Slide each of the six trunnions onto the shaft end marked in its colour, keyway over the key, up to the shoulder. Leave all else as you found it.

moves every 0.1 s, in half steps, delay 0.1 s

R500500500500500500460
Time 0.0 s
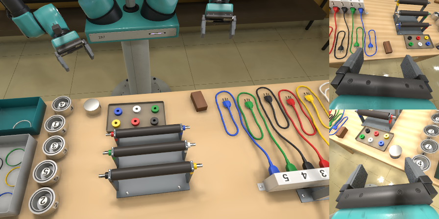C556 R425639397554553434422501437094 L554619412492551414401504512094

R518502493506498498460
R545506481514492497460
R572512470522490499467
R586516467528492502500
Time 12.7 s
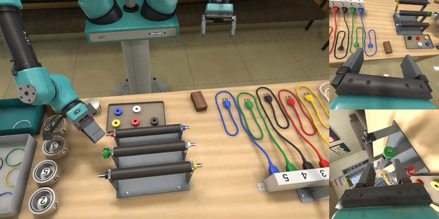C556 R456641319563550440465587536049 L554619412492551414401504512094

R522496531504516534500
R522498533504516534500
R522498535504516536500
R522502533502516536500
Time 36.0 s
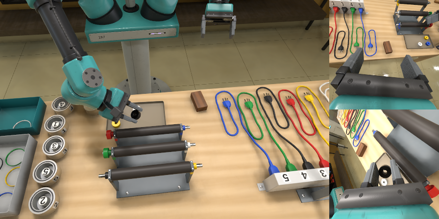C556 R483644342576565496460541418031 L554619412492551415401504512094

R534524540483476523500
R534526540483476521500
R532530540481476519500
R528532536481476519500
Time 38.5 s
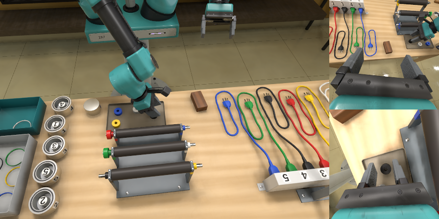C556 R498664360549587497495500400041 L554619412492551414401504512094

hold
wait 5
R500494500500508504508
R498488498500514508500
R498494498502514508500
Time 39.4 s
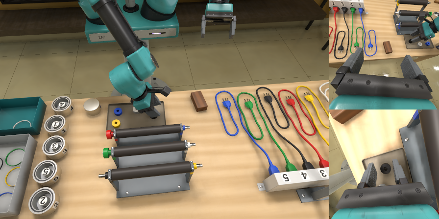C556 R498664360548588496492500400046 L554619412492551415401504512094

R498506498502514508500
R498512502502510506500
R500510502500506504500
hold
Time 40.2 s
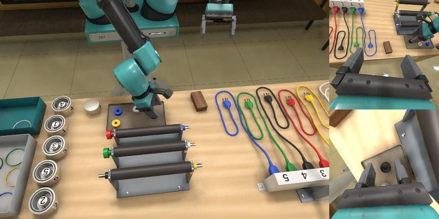C556 R497665360541591492482500402049 L554619412492551414401504512094

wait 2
R500510500500502500492
R500522500500504500500
R500528500
R500526500500502500500
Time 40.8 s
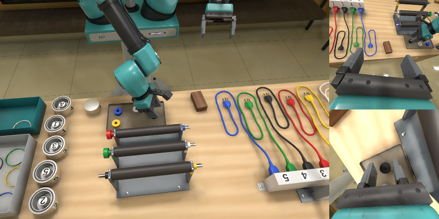C556 R497667360541591491480500402041 L554619412492551414401504512094

R500520500
R500514500
hold
hold
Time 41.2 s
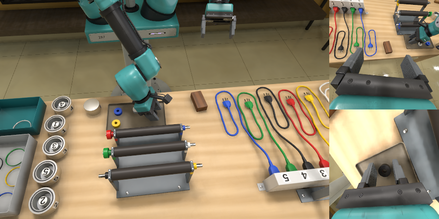C556 R497672360541591491480500402041 L554619412492551414401504512094

R500500500500500500460
hold
hold
hold
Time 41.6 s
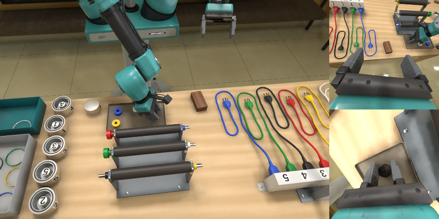C556 R497672360541591491480500402031 L554619412492551414401504512094

hold
hold
R496468494502506496500
R491438487504512492500
R483428479509520489500
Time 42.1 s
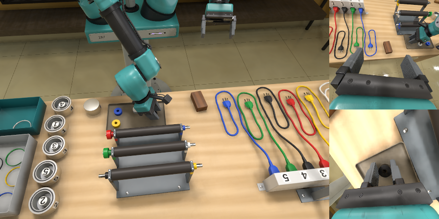C556 R497670359542590491478501403031 L554619412492551415401504512094

R478438473515526487500
R472446468517528485500
R470454466517526485500
R470460464517526483500
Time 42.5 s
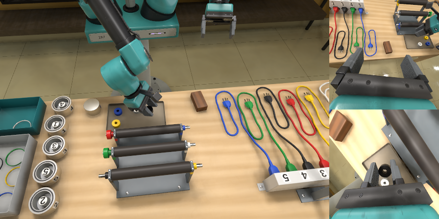C556 R492655354549587491461512409031 L554619412492551414401504512094

R470464462517526483500
R466468460517526481500
R468472460517524481500
R466474458517524481500
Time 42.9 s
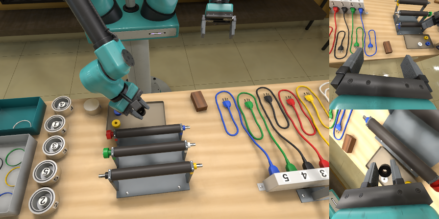C556 R485647346558581491447530421031 L554619412492551414401504512094

R466476458517524479500
R466478458517522477500
R467480456515522477500
R465482454516522475500
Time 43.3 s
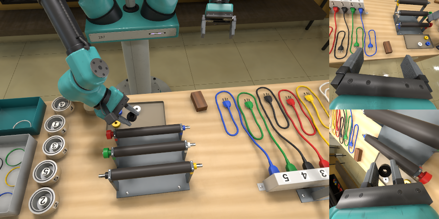C556 R478642336569572490440548436031 L554619412492551414401504512094

R465482454516520473500
R465484456514518473500
R465486454514518473500
R465490452514518471500
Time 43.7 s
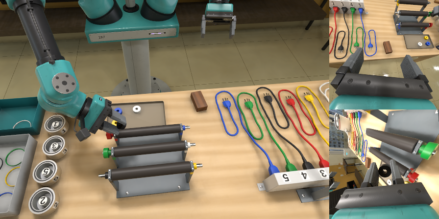C556 R470638326580559486443566452031 L554619412492551414401504512094

R465492452512516471500
R465492450510516469500
R465494450510514467500
R467498452508514466500
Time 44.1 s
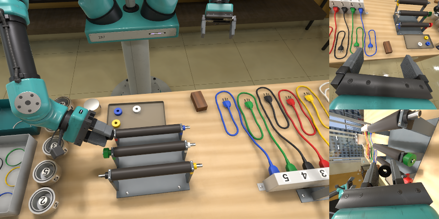C556 R463635316589541480454582466031 L554619412492551414401504512094

R469500452508512466500
R471504450506512466500
R473508452502510466500
R477516453500508464500
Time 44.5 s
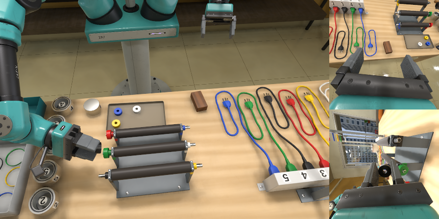C556 R456635305594520474473593475031 L554619412492551414401504512094

R483522457500508464500
R490526467500506470500
R497524478497504476500
R503520486497502486500
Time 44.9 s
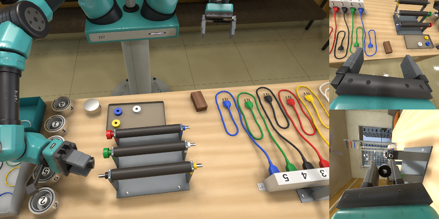C556 R452639296595496469496597476031 L554619412492551414401504512094

R504516492
R504508496500500498500
R502504498
R500502500
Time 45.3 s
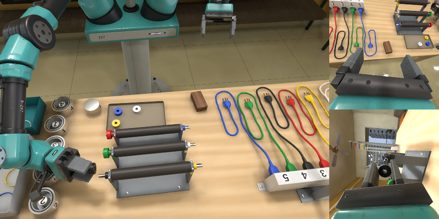C556 R452643293594489468503597475031 L554619412492551414401504512094

hold
hold
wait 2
R503498488
R505498476498500500500
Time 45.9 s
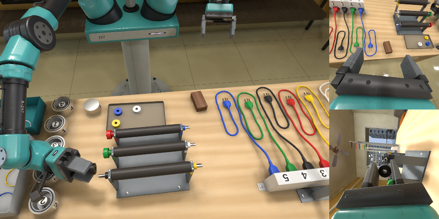C556 R452643293594489468503597475031 L554619412492551414401504512094

R510498473
R513498477
R515500487500500500500
R512500497
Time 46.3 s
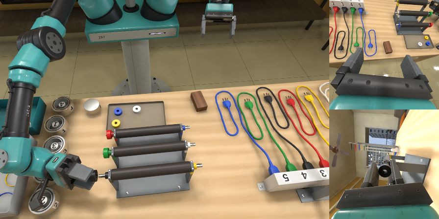C556 R455642288594489469503596474031 L554619412492551415401504512094

R510500501
R510500501
R510500501
R510500501
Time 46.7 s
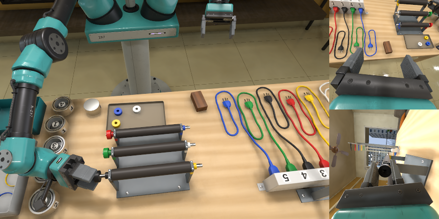C556 R457642288594489469503596474031 L554619412492551414401504512094

R508500500
R506500500
R504500500
hold
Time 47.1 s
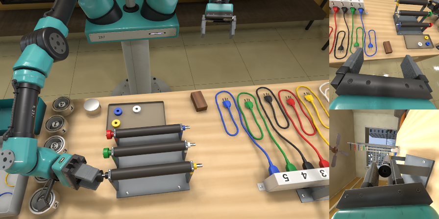C556 R458642288594489469503596474031 L554619412492551414401504512094

hold
R504500500
R506500500
R508500500
R510500501
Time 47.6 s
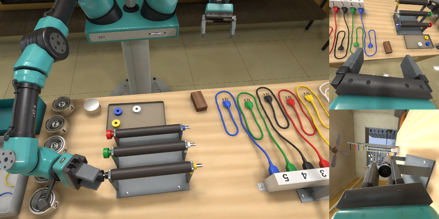C556 R459642288594489469503596474031 L554619412492551414401504512094

R510500501
R510500501
hold
hold
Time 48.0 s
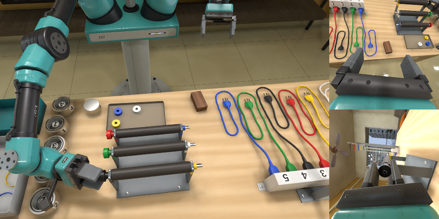C556 R460642288594489469503596474031 L554619412492551414401504512094

R504500500500500500513
hold
hold
hold
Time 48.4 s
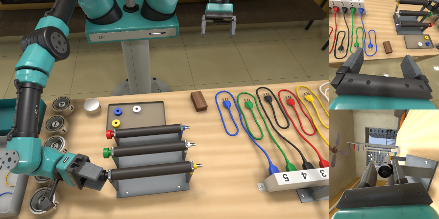C556 R461642288594489469503596474044 L554619412492551414401504512094

R498500500
hold
hold
hold
R488500501 L477508487504508506460
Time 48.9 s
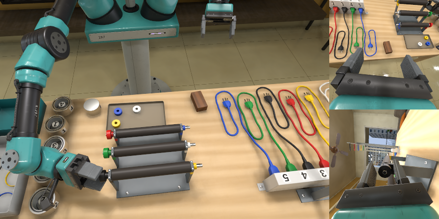C556 R461642288594489468503596474044 L554619412492551414401504512094

R472500500 L452514471509516513460
R452496503 L434520460513520515460
R437488508 L425524453517524513464
R431476518 L419528449519524511500
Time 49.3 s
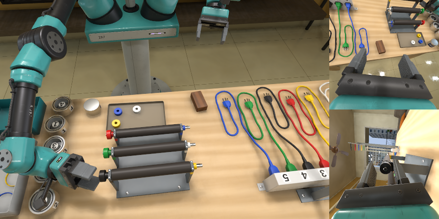C556 R455642289594489468503596474044 L545622407480555419402496521076

R436466526 L419530449520522507500
R440456534 L415532449520520503500
R447454541 L417532449518516499500
R453450545 L419532447516514495500
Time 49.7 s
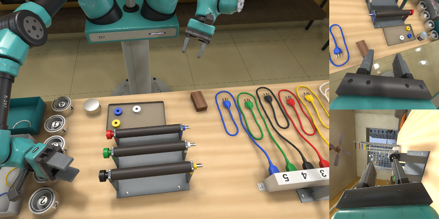C556 R441635294594489468503596474044 L526629396464565433408486536049

R459452548 L419532447514512493500
R470458540 L423532449513508491500
R476468531 L421532449511504491500
R489484517 L425532449507500490500
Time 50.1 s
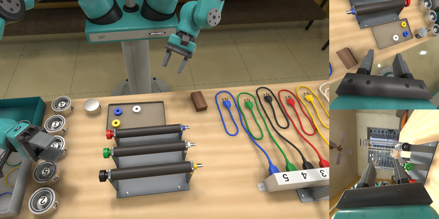C556 R432625304594489468503596474044 L509636384462574444411486543049

L427532450505500488500
R500500500 L441526456503498490500
L450520463500498492500
L458518467498498492500
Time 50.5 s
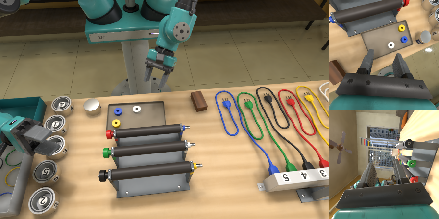C556 R430623306594489468503596474044 L493643374467578447410491543049

L454520465494496494500
L439526454492492494500
L427532447488490493500
L427534446486490495500
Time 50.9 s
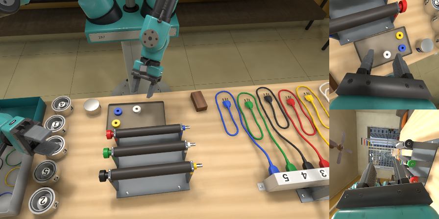C556 R430623306594489469503596474044 L482648365473579445408497540049

L423538443484488499500
L427538446482486503500
L433538452480486505500
L454532465484488507500
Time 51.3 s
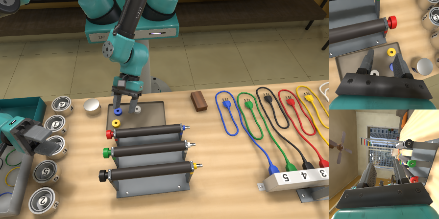C556 R430623306594489469503596474044 L465657353479572434405502532049

L469528478488492507500
L485518489492496506500
L494512496
hold
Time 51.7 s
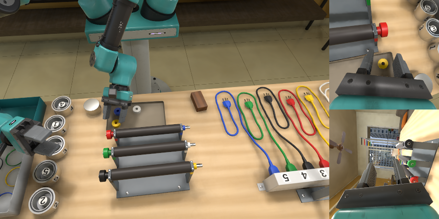C556 R430623306594489469503596474044 L458662348480565426403500526049

L502502500500498500500
hold
L500500500
hold
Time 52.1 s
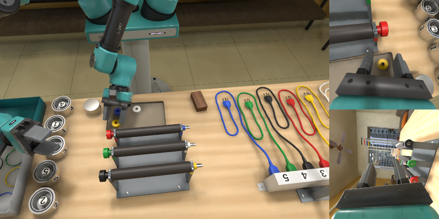C556 R430623306594489469503596474044 L458663348481564426403500525049

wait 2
L498512502500502500490
L496524504
L496528502
L498526502
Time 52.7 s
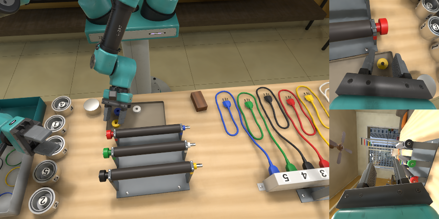C556 R430623306594489469503596474044 L457666348480564426403500526040

L500522500
L500516500
hold
hold
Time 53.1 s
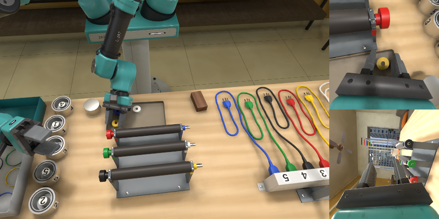C556 R430623306594489469503596474044 L457671348480564426403500526039

hold
L500500500500500500461
hold
hold
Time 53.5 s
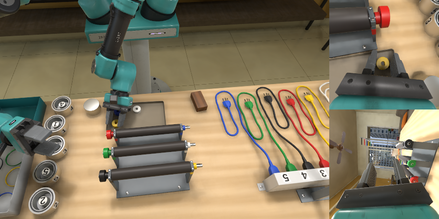C556 R430623306594489469503596474044 L457671348480564426403500526031

hold
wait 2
L508468496500498506500
L520434493501494512500
L537424486509488519500
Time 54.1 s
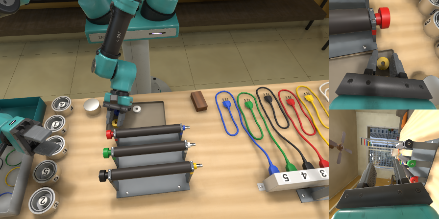C556 R430623306594489469503596474044 L458668348479564426403498526031

L549430479515482525500
L560438476514480527500
L562448474512480527500
L566454472512482529500
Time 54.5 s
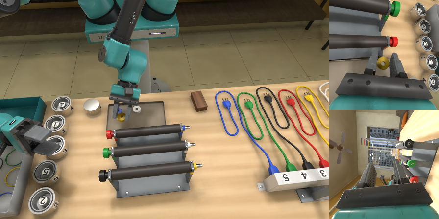C556 R430623306594489469503596474044 L468653344477566429403480512031

L568458472512482531500
L570464470512482531500
L570468470510482531500
L570472468508482533500
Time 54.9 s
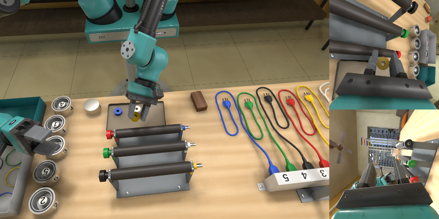C556 R430623306594489469503596474044 L482643337472567431409458496031

L570474468506484532500
L572478466504486532500
L570476464504486534500
L570480464504486534500
